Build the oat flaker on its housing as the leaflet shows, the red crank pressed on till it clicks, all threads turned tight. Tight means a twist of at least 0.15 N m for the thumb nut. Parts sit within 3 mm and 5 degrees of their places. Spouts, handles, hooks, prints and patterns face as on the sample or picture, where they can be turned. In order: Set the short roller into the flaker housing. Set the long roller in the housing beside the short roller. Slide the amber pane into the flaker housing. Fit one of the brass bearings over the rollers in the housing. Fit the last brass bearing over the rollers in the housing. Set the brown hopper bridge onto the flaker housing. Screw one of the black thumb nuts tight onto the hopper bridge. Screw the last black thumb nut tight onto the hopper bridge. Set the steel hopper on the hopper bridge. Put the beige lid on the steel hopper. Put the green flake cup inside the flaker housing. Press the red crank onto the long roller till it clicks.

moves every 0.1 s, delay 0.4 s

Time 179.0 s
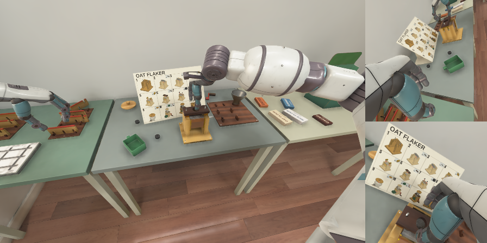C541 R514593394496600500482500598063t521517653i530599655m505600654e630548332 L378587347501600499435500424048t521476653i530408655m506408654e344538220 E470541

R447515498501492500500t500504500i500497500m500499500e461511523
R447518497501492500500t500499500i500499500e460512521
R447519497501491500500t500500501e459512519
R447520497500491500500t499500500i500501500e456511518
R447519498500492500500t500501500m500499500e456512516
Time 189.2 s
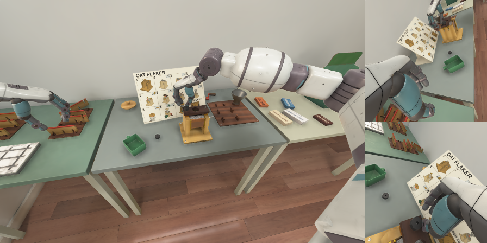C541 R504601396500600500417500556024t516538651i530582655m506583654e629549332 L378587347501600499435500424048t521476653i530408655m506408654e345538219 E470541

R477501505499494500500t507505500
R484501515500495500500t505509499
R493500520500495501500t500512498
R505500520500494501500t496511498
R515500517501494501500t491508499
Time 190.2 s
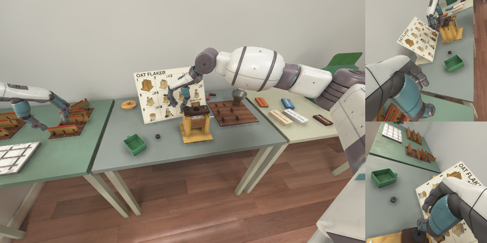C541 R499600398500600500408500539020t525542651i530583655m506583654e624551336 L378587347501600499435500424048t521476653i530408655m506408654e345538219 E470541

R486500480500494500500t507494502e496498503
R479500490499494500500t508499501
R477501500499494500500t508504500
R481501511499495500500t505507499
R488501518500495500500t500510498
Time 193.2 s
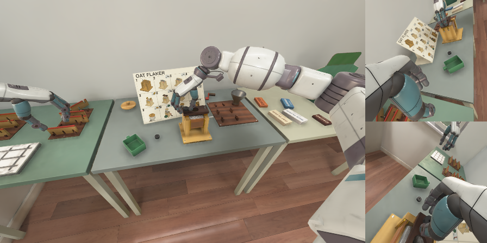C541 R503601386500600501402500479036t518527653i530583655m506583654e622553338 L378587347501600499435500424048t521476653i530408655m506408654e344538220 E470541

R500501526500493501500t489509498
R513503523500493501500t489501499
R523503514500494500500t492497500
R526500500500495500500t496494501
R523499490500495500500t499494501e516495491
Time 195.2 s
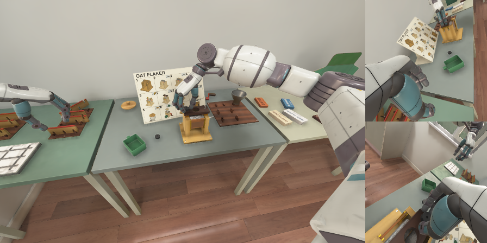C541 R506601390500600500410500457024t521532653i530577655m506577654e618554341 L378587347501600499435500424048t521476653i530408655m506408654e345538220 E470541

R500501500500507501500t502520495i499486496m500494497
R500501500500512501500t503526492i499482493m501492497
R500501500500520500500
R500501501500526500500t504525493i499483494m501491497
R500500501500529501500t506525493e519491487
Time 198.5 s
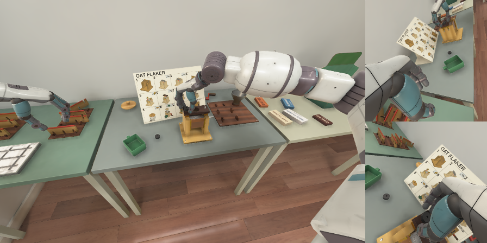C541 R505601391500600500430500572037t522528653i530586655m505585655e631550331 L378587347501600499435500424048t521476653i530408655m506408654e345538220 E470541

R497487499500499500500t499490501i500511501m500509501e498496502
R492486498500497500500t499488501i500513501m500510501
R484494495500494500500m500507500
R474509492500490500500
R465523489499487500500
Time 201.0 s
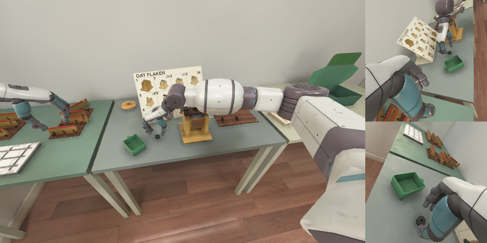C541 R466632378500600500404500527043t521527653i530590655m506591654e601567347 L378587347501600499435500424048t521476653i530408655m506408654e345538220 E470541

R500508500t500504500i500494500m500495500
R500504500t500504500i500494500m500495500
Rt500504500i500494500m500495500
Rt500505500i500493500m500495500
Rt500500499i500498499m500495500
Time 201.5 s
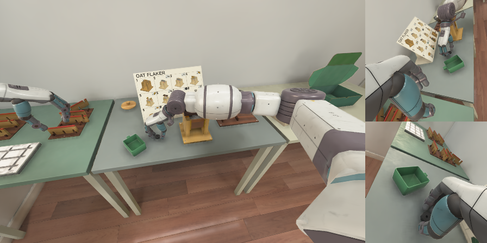C541 R466640378500600500404500527028t521533653i530581655m506583654e601570347 L378587347501600499435500424048t521476653i530408655m506408654e345538220 E470541

Rm500495500
Rt500503499i500496499m499500500
Rt501509499i499492499
R500500499t501514498i499489498m500499499
R500497499t501516496i499487496m501496498e500495502
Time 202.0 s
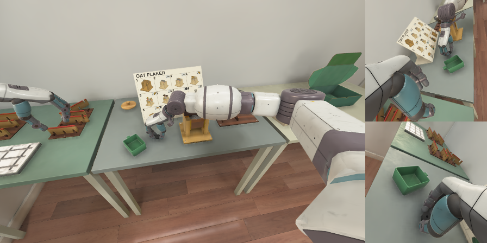C541 R466640378500600500404500527022t521534653i530577655m506576655e601570347 L378588347501600499435500424048t521476653i530408655m506408654e345538220 E470541

R500491500m501495498
R502480498t502511498i500490497m500496499
R505470495
R510462489500499500500
R513456483t502512497
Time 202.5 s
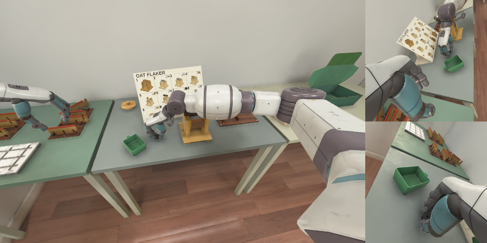C541 R466638378500600500404500527018t520537653i530575655m506576654e601568347 L378587347501600499435500424048t521476653i530408655m506408654e345538219 E470541

R516453480500499500500t502513496e520479494
R519454481t502514496i499490497m501496498e520477493
R524458488499498499500t501514496i499490497m501495498e523479491
R529464498499498499500t501514496m501494497e526482488
R536471510
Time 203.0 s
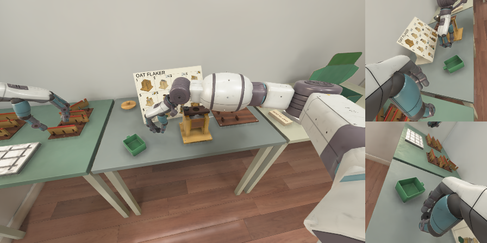C541 R471618371500600500403499526017t521537653i530574655m505576655e608560345 L378587347501600499435500424048t521476653i530408655m506408654e345538219 E470541

R541477520499499500500
R545481526499498500500
R545481528
R545481528500499499500
R545482527500499499500e521488483
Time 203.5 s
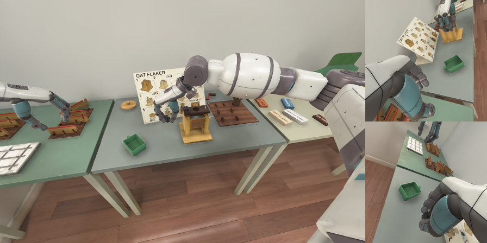C541 R488600372500600500403500524017t522538653i530573655m506577654e622551338 L378587347501600499435500424048t521476653i530408655m506408654e345538220 E470541

R545483526
R544485526500499500500
R542495523499498500500
R539505519
R529516512500499499500
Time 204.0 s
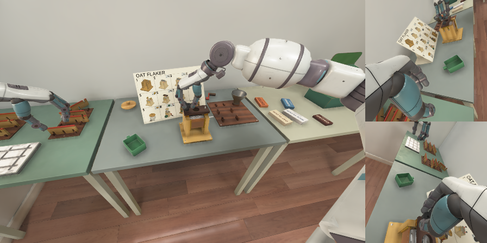C541 R512589386500600500402500522016t522538653i530573655m506577654e635546327 L378587347501600499435500424048t521476653i530408655m506408654e345538219 E470541

R518520506
R507518502
R502512501
hold
hold
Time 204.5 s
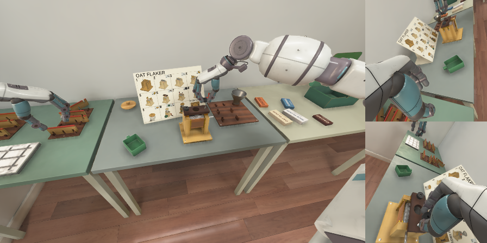C541 R530593394499600500402500519016t522538653i530573655m506577654e641545321 L378587347501600499435500424048t521476653i530408655m506408654e344538219 E470541

hold
Rt500512497i499493498
R499501499
R499502499
R500503499t500512497
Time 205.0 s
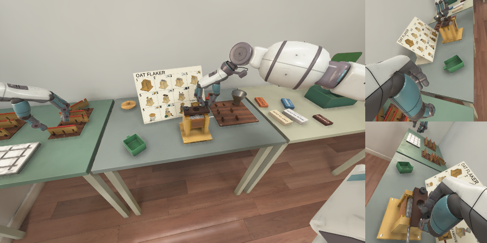C541 R531596394500600500402500519016t522538653i530572655m506577654e642545320 L378587347501600499435500424048t521476653i530408655m506408654e345538219 E470541

R500506498
R500508498
R500508499
R500510499t501514496i500493497
Rt501515496m501493498
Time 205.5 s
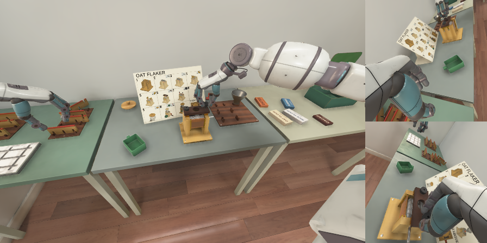C541 R531598394500600500402500520016t521538653i530572655m505577654e642546320 L378587347501600499435500424048t521476653i530408655m506408654e345538219 E470541

hold
Ri500498499m501492497
hold
R501505501
R501502501
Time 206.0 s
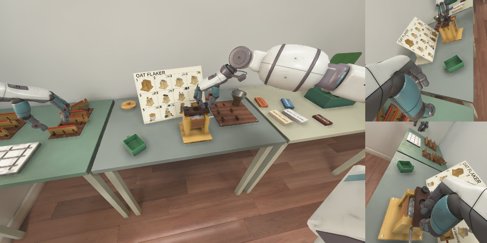C541 R530599394500600500402500520013t521539653i530568653m506577654e642546320 L378587347501600499435500424048t521476653i530408655m506408654e345538220 E470541

R500498500
R500495500
R500493500
R500495500
hold
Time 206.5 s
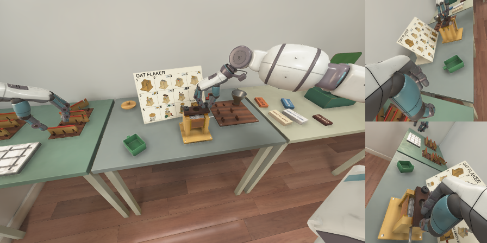C541 R531598394500600500402500520014t521539653i530569653m506578654e642546320 L378587347501600499435500424048t521476653i530408655m506408654e345538220 E470541

R500499500
hold
R500500500
R500501500
R500502499
R500505498
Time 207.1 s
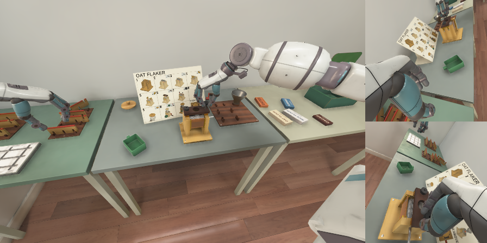C541 R531596394500600500402500519014t521539653i530569653m506578654e642545320 L378587347501600499435500424048t521476653i530408655m506408654e345538219 E470541

R499507498
R499508499
R500508500t501513496i499498500m500490496
R501507500
R500505500
R500502500
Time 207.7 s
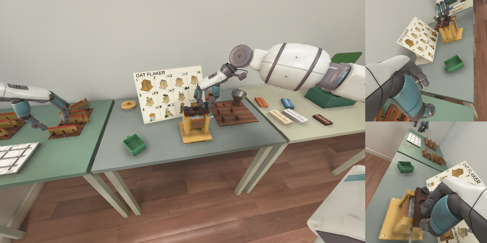C541 R530599393500600500402500520014t521539653i530569653m506578654e642546320 L378587347501600499435500424048t521476653i530408655m506408654e345538219 E470541

hold
hold
R499502500500515500500
R499502501500530500500
R499502501500536500500
R499502501500536500500
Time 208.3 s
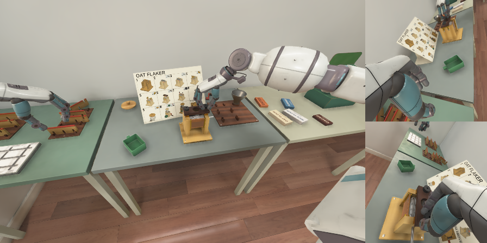C541 R530601393500600500402500519014t522539653i530569654m505577654e643546320 L378587347501600499435500424048t521476653i530408655m506408654e345538220 E470541

R498502502501530500500
R499501502501517500500t510516497i500499500
R500501501t510517497i500494498m500494499
hold
hold
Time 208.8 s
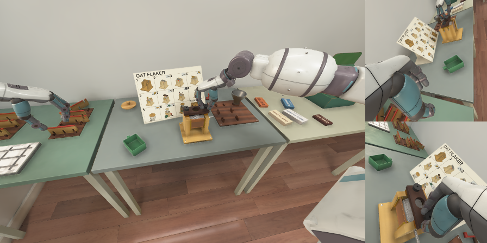C541 R529601393500600500424500565016t513536652i530569654m506578654e646545316 L378587347501600499435500424048t521476653i530408655m506408654e345538220 E470541

R502501503t510516496i499495497m501495498
R503500507t510510498i499501499m501498499
R502500507t509501500i499509501m500503500e499497502
R498500506t507498500i499511500m500506500
R489500502500499501500i500510501m500506501
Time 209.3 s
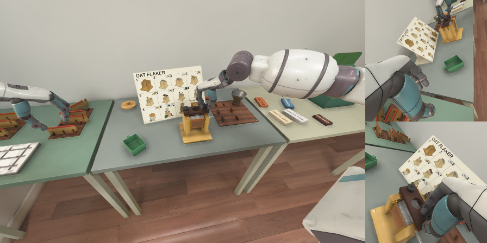C541 R529601394500600501430500571017t513536653i530570654m505577654e646545316 L378587347501600499435500424048t521476653i530408655m506408654e345538220 E470541

R480500498499496500500t505501499i500506500m500503500
R477500501500495500500i500502500
R477500509500495500500t510509499
R487500517500495500500t504512498
R498501522500495501500t500511498i500499500
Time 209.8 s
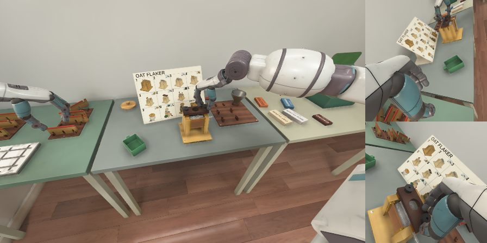C541 R526601395500600500428500569036t515526654i530583655m506582655e643545319 L378587347501600499435499424048t521476653i530408655m506408654e344538219 E470541

R510500518500495501500t498507499
R518500510500494500500t495503500
R522500499500494500500t494498501
R521501490500494500500t494493502
R513502481500494500500t496487503
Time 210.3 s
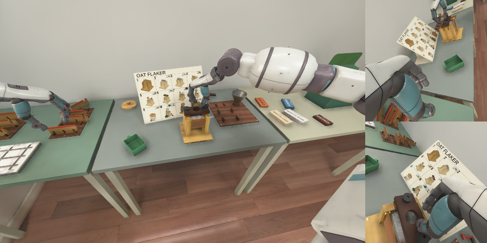C541 R523601402500600500422500563023t528540651i530583654m506583654e639547324 L378587347501600499435500424048t521476653i530408655m506408654e345538219 E470541

R504502476500494500500t500482504
R492501477500494500500t505482504
R482500483500495500500t510490503
R477500495499495500500t508497501
R478501506499495500500t506502500
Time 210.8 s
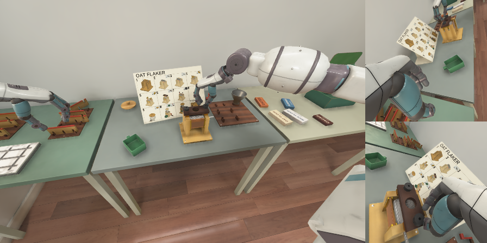C541 R530601397500600500416500554026t513536652i530582654m506583654e643545318 L378587347501600499435500424048t521476653i530408655m506408654e344538219 E470541

R485501515500494500500t502505499e486501515
R494501519500494501500t499507499e488501512
R506500519500495501500t495509499
R516501516500494500500t491506499
R523502507501494500500t489500500
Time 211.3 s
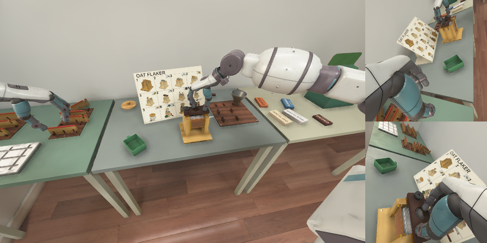C541 R520601396500600500411500545038t528524655i530582654m506583654e639547324 L378587347501600499435500424048t521476653i530408655m506408654e345538220 E470541

R525503496501494500500t489493501
R520502485500494500500t492487502
R511502478499494500500t498484503
R497501477500494500500t504487503
R487500481500494500500t507493502
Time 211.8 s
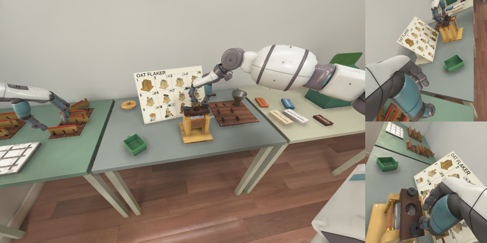C541 R527600401500600501407499537017t519546650i530582654m506583654e640547323 L378587347501600499435500424048t521476653i530408655m506408654e345538219 E470541

R480500490500494500500t507499501
R478501501499495500500t505503500
R481500511499495500500t505510499
R487500517500494501500t505520498
R497500520500494501500t499525497
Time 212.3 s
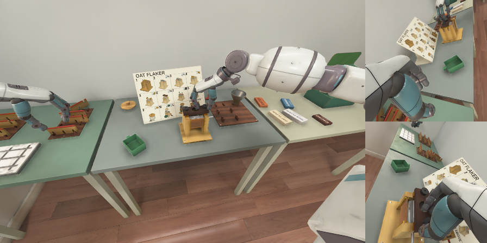C541 R525601392500600501403500526041t518521655i530582654m506583654e641547322 L378587347501600499435500424048t521476653i530408655m506408654e345538220 E470541

R507501520501494500500t493525497
R516501514501494500500t487521497
R522501508501493501500t481516498
R522502497500493500500t481500500
R517503486500493500500t481489502
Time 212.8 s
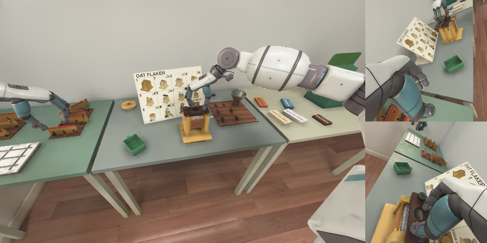C541 R521601398500600499402500518033t542529653i530582654m506583654e635549328 L378587348501600499435500424048t521476653i530408655m506408654e345538220 E470541

R509502479500493500500t484479506
R501501478500494500500t488470508e505495495
R491501486500494499500t493464509e496499504
R484503496500494499500t497463508e489503511
R483506509499495500500t501466506e483506516
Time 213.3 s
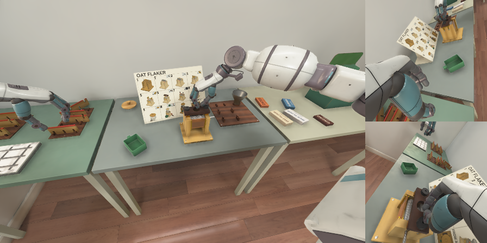C541 R527600393499600500400499507001t518561644i530582654m506583654e640548323 L378587347501600499435500424048t521476653i530408655m506408654e345538219 E470541

R487507519499495500500t504472504
R499507524499495500500t504477503
R511505524499495500500t500481501
R523505517499495500500t498482501
R530504507500494500500t500483501
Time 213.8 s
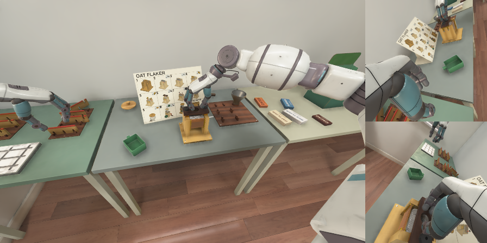C541 R518600393500600501400500496031t519531653i530582654m506583654e633549330 L378587348501600499435500424048t521476653i530408655m506408654e345538220 E470541

R527501493500494501500t503494501
R519499483500495501500t502511500
R506499477500495500500t502517499
R496500477500495499500t502516498
R485501483500494499500
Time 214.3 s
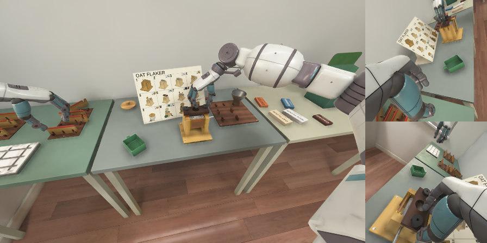C541 R527601398499600500401499486048t519514655i530582654m506583654e633550329 L378587347501600499435500424048t521476653i530408655m506408654e344538219 E470541

R479501491499494500500
R477500502499494500500e482503516
R480500512500495500500t498503500
R489500521500495500500
R500503525500495500500t495500500m499505502
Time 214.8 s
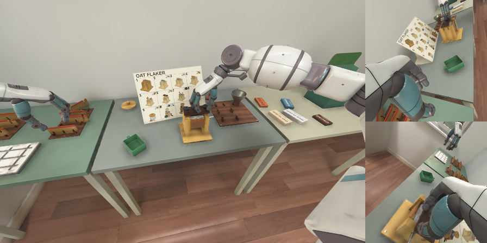C541 R524601388500600500403500476031t523531653i530583654m506583654e634550328 L378587347501600499435500424048t521476653i530408655m506408654e344538220 E470541

R513504521500494500500t495498500
R523503513500494500500t496495500
R526501500500495500500t498493501
R524500490500495499500t501493501m500499500
R515500490t504495501
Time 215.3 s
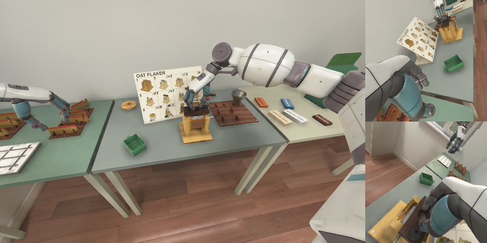C541 R521601396499600500406499466023t520539652i530583654m505583655e627552334 L378587347501600499435500424048t521476653i530408655m506408654e345538219 E470541

Rt506498501
R500500500t503501500
Rt501502500
hold
Rt500502500
